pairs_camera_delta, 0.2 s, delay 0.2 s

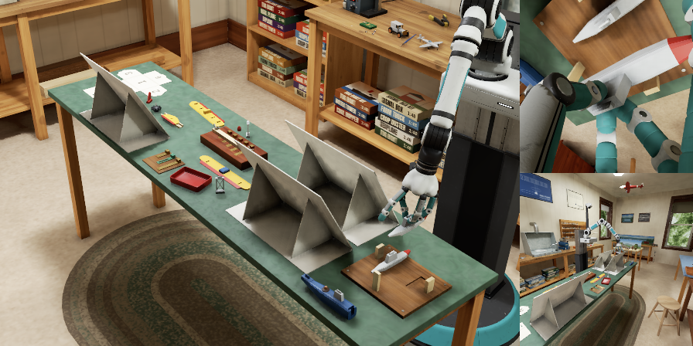R 429 127 2046, -20 89 40, 61 44 -66, 7, tips 0 -13 146, 89 -29 145, 7 9 146, -6 9 145, -89 -29 146. Base. Camera 1395, 0 -85 -53

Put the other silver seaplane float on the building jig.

position x=+23 y=+90 z=+1 rotation rx=-0.4 ry=-0.1 rz=+0.0 grip=-1 thumb thumb_x=+0 thumb_y=+25 thumb_z=-18 index index_x=+0 index_y=+0 index_z=+0 middle middle_x=-7 middle_y=-21 middle_z=-14 ring ring_x=+7 ring_y=-19 ring_z=-13 little little_x=+0 little_y=+0 little_z=+0 | base forward=+0 left=+0 turn_left=+0.0
